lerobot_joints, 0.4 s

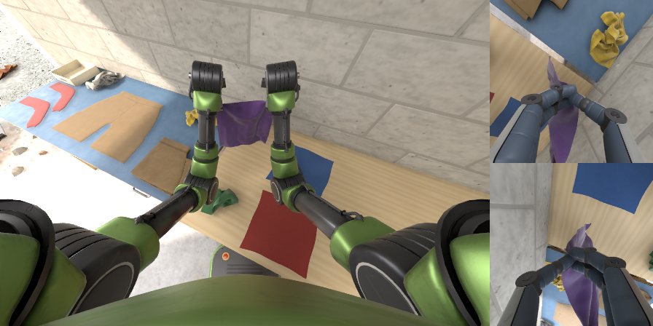R joints -16 37 113 -18 -94 -167, 660 -101 332, 31 0 -95, -94 11 -31, 0, tips 0 -5 142, 12 7 144, -12 6 145. L joints -16 37 114 -18 -94 -167, 660 109 332, 31 0 -95, 94 13 31, 0, tips 0 4 141, 12 -1 143, -12 -7 145. Torso joints 580. Base. Head 0 58. Camera 105 2 771, 53 0 -85, 0 -100 0
{"right_j1.pos": -16.0, "right_j2.pos": 37.0, "right_j3.pos": 113.5, "right_j4.pos": -17.7, "right_j5.pos": -93.9, "right_j6.pos": -167.3, "right_grip.pos": 0, "right_thumb_x.pos": 0.0, "right_thumb_y.pos": -5.3, "right_thumb_z.pos": 142.0, "right_index_x.pos": 11.5, "right_index_y.pos": 7.1, "right_index_z.pos": 144.2, "right_middle_x.pos": -11.5, "right_middle_y.pos": 6.4, "right_middle_z.pos": 144.5, "left_j1.pos": -15.6, "left_j2.pos": 36.8, "left_j3.pos": 113.8, "left_j4.pos": -18.0, "left_j5.pos": -94.2, "left_j6.pos": -167.4, "left_grip.pos": 0, "left_thumb_x.pos": 0.0, "left_thumb_y.pos": 4.3, "left_thumb_z.pos": 141.5, "left_index_x.pos": 11.5, "left_index_y.pos": -1.1, "left_index_z.pos": 142.5, "left_middle_x.pos": -11.5, "left_middle_y.pos": -7.1, "left_middle_z.pos": 144.6, "t1.pos": 580.1, "forward.pos": 0.0, "left.pos": 0.0, "turn_left.pos": 0.0, "pan.pos": 0.0, "tilt.pos": 58.0}

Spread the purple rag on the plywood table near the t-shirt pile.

{"right_j1.pos": -15.9, "right_j2.pos": 36.9, "right_j3.pos": 113.7, "right_j4.pos": -17.6, "right_j5.pos": -94.0, "right_j6.pos": -167.3, "right_grip.pos": 0, "right_thumb_x.pos": 0.0, "right_thumb_y.pos": 11.4, "right_thumb_z.pos": 132.9, "right_index_x.pos": 11.5, "right_index_y.pos": -6.7, "right_index_z.pos": 138.0, "right_middle_x.pos": -11.5, "right_middle_y.pos": -7.0, "right_middle_z.pos": 138.2, "left_j1.pos": -15.7, "left_j2.pos": 36.8, "left_j3.pos": 113.9, "left_j4.pos": -18.2, "left_j5.pos": -94.3, "left_j6.pos": -167.4, "left_grip.pos": 0, "left_thumb_x.pos": 0.0, "left_thumb_y.pos": -11.5, "left_thumb_z.pos": 132.4, "left_index_x.pos": 11.5, "left_index_y.pos": 7.6, "left_index_z.pos": 138.2, "left_middle_x.pos": -11.5, "left_middle_y.pos": 8.7, "left_middle_z.pos": 137.5, "t1.pos": 580.1, "forward.pos": -12.7, "left.pos": -30.4, "turn_left.pos": -1.0, "pan.pos": 0.0, "tilt.pos": 58.0}
